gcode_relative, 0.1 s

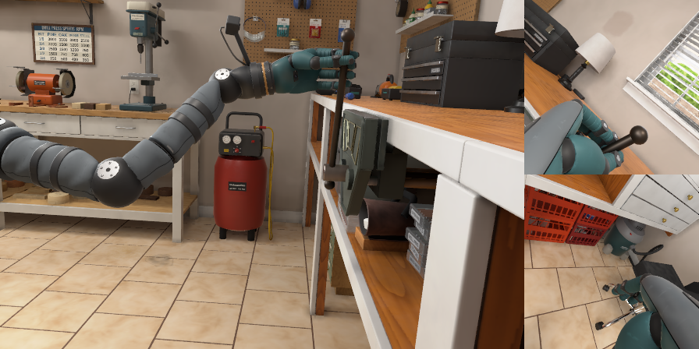R 464 12 796, 0 0 -100, 100 0 0, 96, tips 15 -12 123, 21 106 124, 4 106 125, -13 107 122, -28 104 102. L 479 655 1111, 98 21 5, 21 -93 -29, 0, tips 16 -40 124, 20 -54 127, 4 -49 123, -12 -47 122, -29 -56 110. Camera 951 44 1062, -73 66 -20, 66 75 5

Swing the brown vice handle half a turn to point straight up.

T1 G91 G1 X0.0 Y-0.1 Z0.0
T2 G91 G1 X-11.5 Y10.5 Z3.6 A-2.9 B-3.0 C0.1 S0.0
